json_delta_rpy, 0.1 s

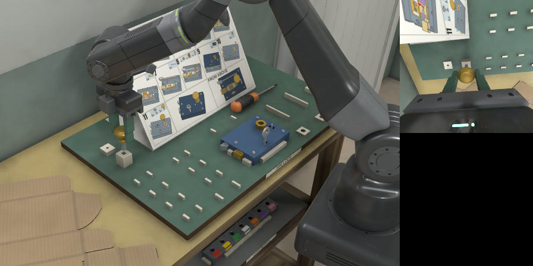R 621 133 938, 0 0 -100, -98 21 0, 40. Base. Camera -36 885 1694, 40 -68 -61, -85 -52 2

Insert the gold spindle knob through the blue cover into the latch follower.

{"arm": {"position": {"x": -11.2, "y": -14.6, "z": 5.2}, "grip": 0.27}}
